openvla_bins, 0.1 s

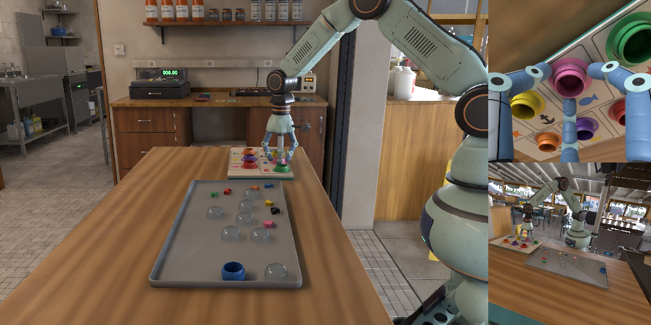R 117 -14 1241, 0 96 30, -90 13 -42, 48, tips 0 -32 147, 27 16 147, -28 16 147. Base. Camera 389, -1 -96 -30

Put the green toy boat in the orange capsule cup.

128 122 126 128 128 128 82 128 130 128 126 127 128 130 127 128 128 128 128
